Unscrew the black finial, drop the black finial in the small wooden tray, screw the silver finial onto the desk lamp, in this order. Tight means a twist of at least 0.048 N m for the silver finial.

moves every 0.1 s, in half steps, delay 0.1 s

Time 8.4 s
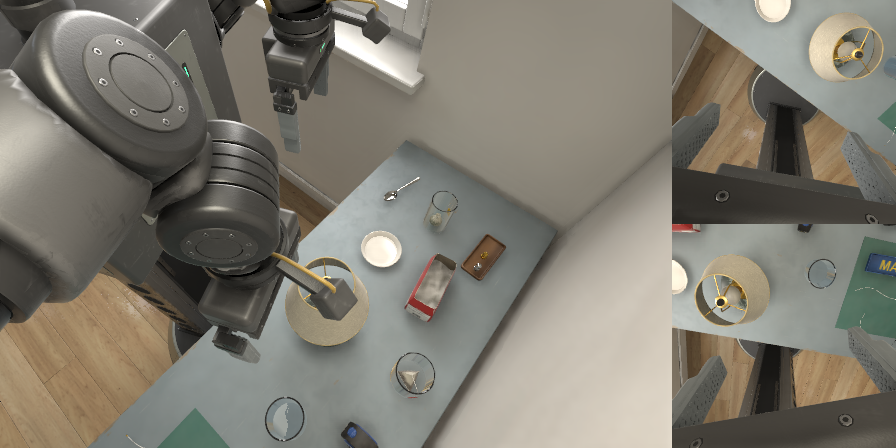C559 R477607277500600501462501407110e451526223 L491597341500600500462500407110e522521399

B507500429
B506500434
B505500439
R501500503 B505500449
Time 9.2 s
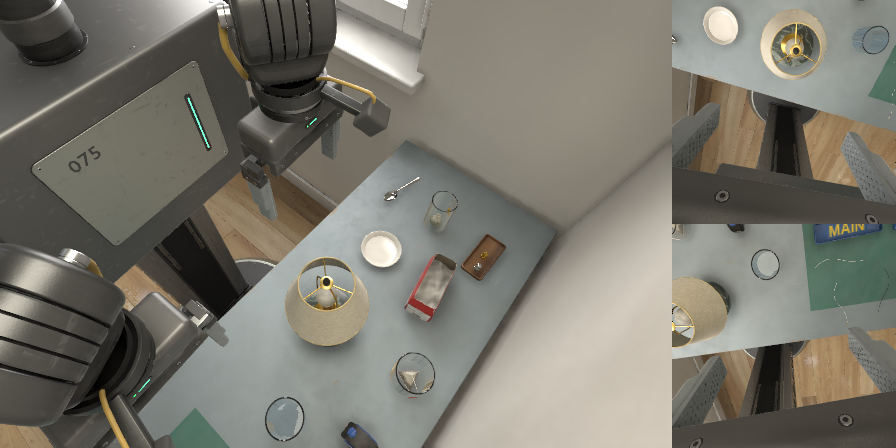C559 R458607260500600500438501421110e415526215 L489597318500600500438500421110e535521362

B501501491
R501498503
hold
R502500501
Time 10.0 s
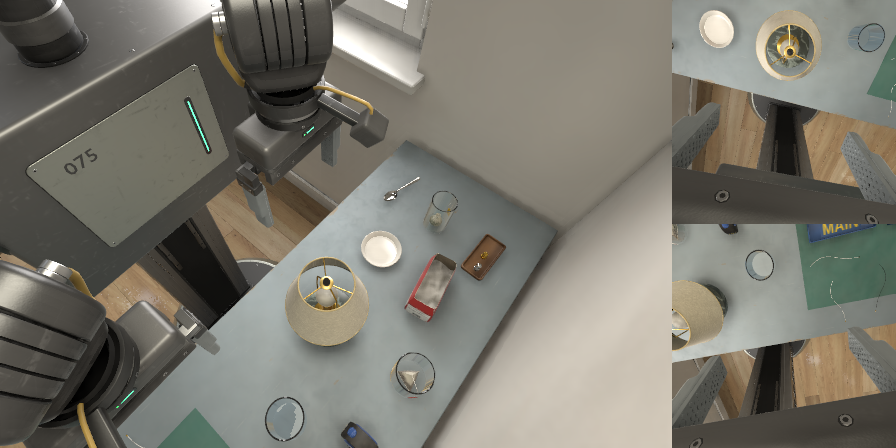C559 R457607260500600500437501422110e413526215 L489597317500600500437500422110e535521360

L500502500500500500460 B500500500
L503512499500500500460e497496501
L506526494500498500460e497496501
L510548490500498500460e505512487
L515570485500496500460e518534469
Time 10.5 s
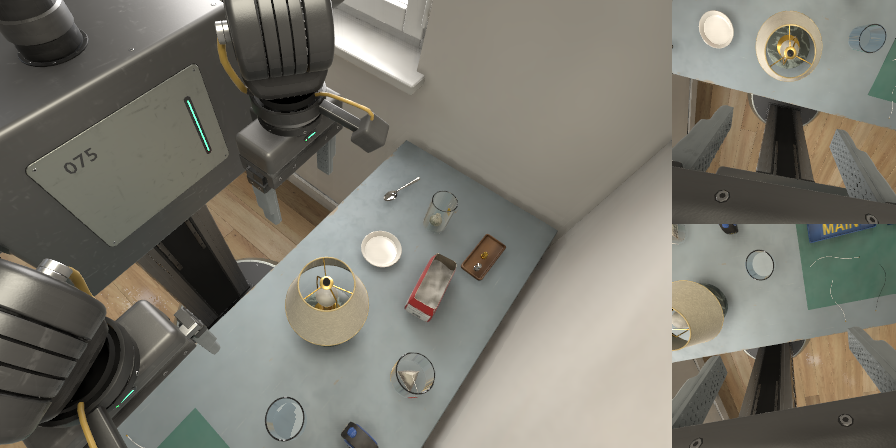C559 R457607260500600500437501422110e413526215 L490602316500600500438500422067e535522360

L521588482500496500460
L522598480500496500471
L522602480
L519602483498496499500
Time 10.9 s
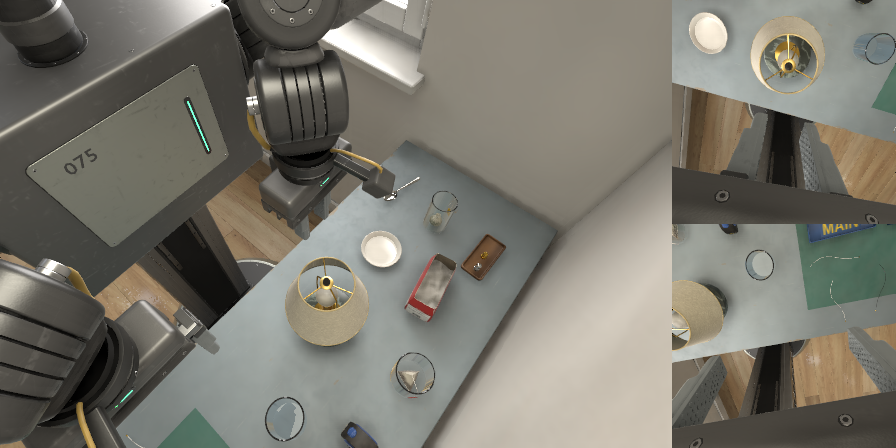C559 R457607260500600500437501422110e413526215 L494621312500600500440500420024e541534349

L515600485498496499500
L510596490e519574458
L508584493500496500500e512564466
L505568496e510554474
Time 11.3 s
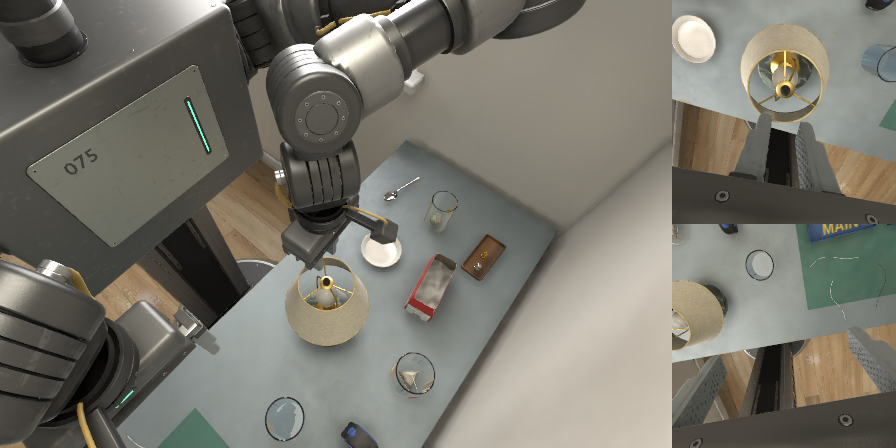C559 R457607260500600500437501422110e413526215 L496638310500600500441500419024e545549340

L501548498e506540481
L499530502498498499500
L499514502
hold
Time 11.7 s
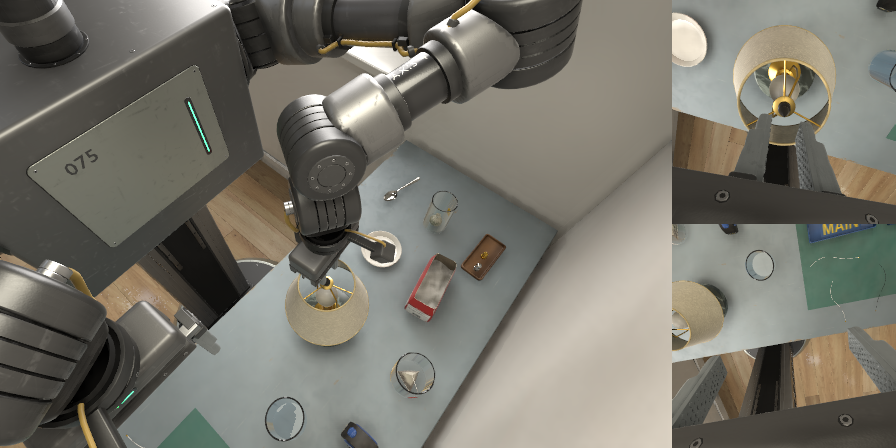C559 R457607260500600500437501422110e413526215 L497647310500600500443500418024e546555338

hold
hold
L501514498500508500497
L501530498500518500500
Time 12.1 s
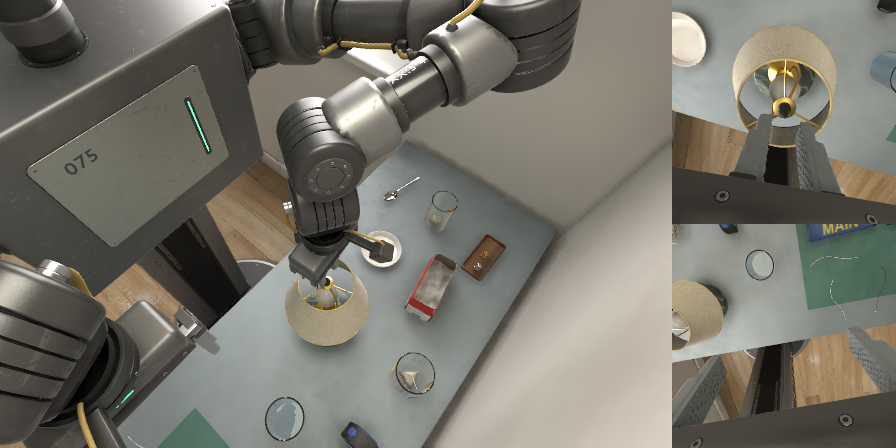C559 R457607260500600500437501422110e413526215 L497649310500600500440500420024e546556337

L500542500500530500500
L502544501500536500500
L500534500500534500500
L500522500500526500493
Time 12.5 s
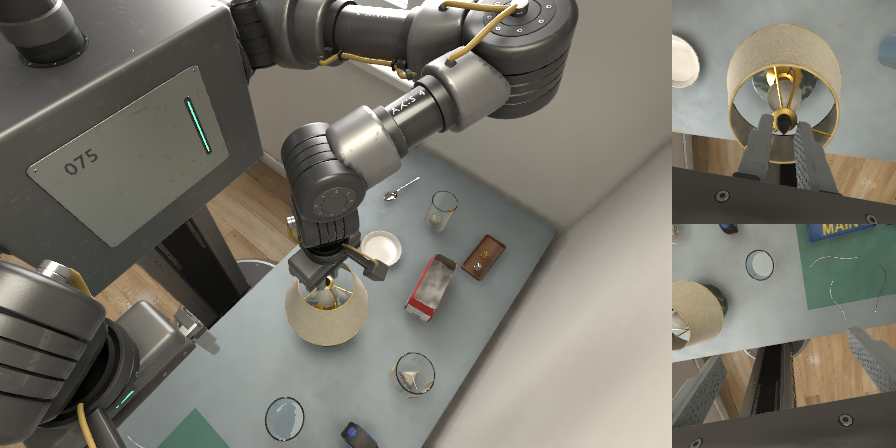C559 R457607260500600500437501422110e413526215 L497656310500600500426500433021e547564335

L500510500500514500500
L500504500500506500495
hold
L500502500500492500495
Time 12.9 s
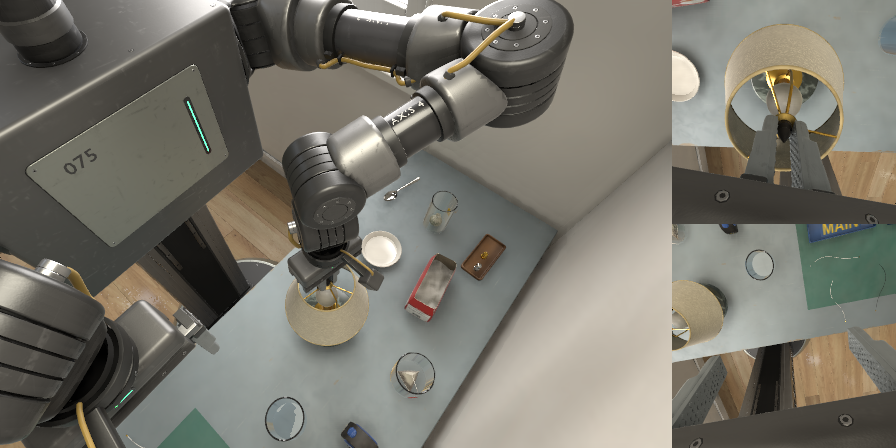C559 R457607260500600500437501422110e413526215 L497657310500600500421500438013e547565334

L500502500500452500500
L500502500500408500500e500496500
L500502500500382500500
L500502500498378499500
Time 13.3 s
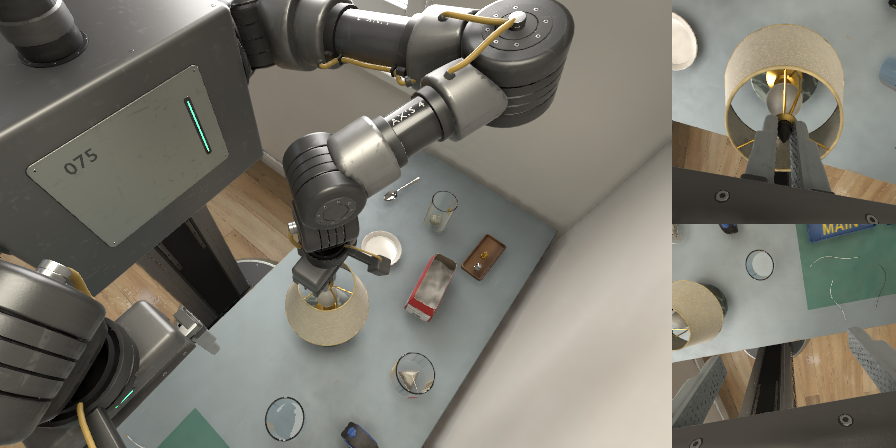C559 R457607260500600500437501422110e413526215 L497658310500600500471500404013e547564334

L500502500498376499500
L500502500500376500500e498496499
L500502500500374500500
L500502500500374500500
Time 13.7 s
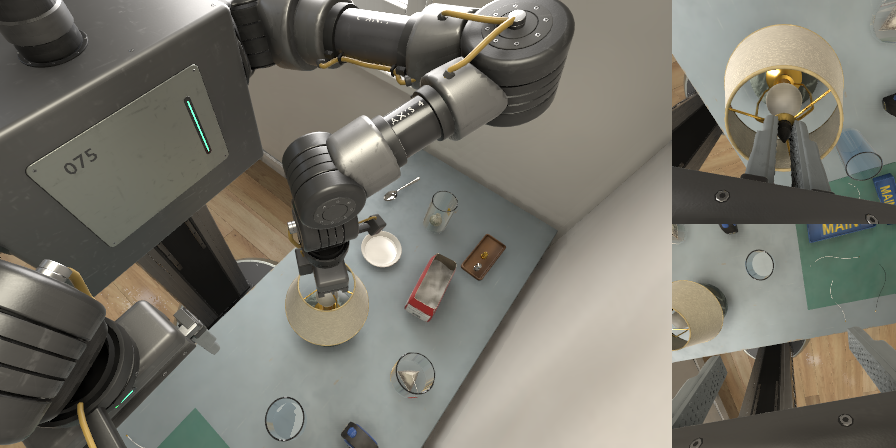C559 R457607260500600500437501422110e413526215 L497658310500600500552500415013e546564334

L500500500500374500500
L500500500500376500500e500496500
L500500500500374500500
L499500502500376500500
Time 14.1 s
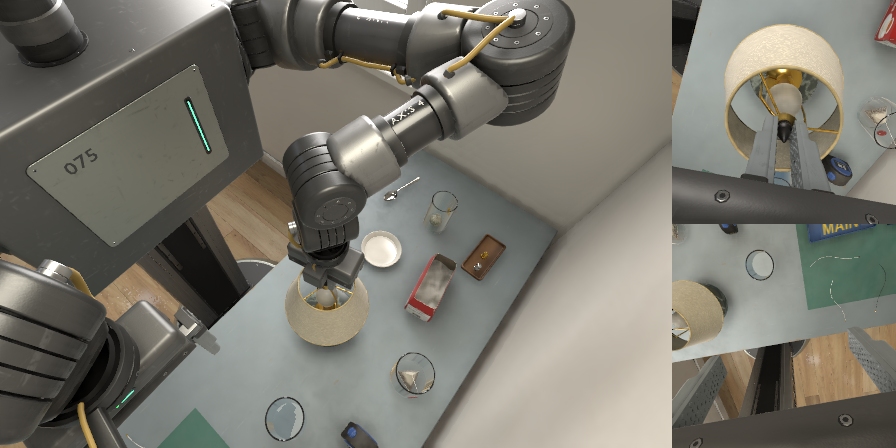C559 R457607260500600500437501422110e413526215 L497657310500600500596500474013e546563334

L499500502500378500500
L499500502500376500500e497494498
L499500502500376500500
L499500502500378500500
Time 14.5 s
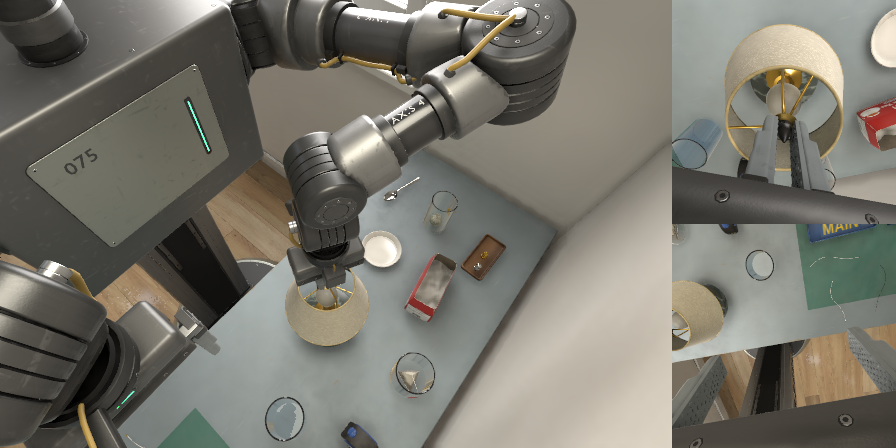C559 R457607260500600500437501422110e413526215 L497657310500600500583500555013e546563334

L499500502500378500500
L499500502500378500500e498496499
L499500502500376500500
L499500502502376501500
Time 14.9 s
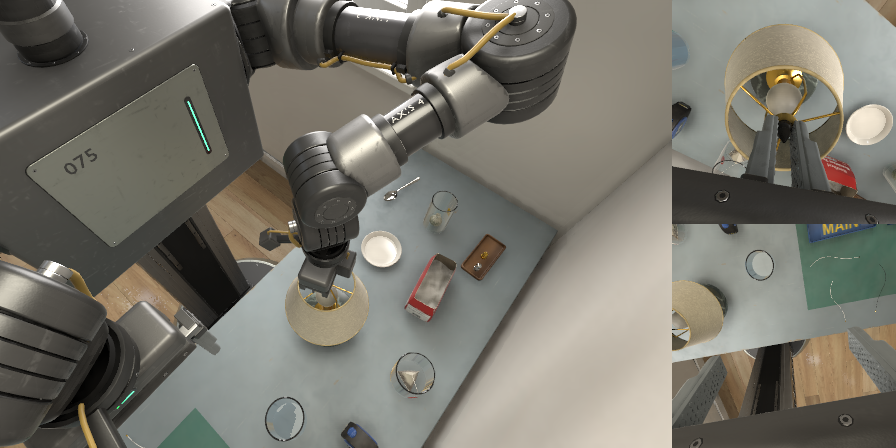C559 R457607260500600500437501422110e413526215 L497657310500600500514500599013e546562334

L500500500502378501500
L500500500500378500500e498496499
L500500500500378500500
L500500500500378500500
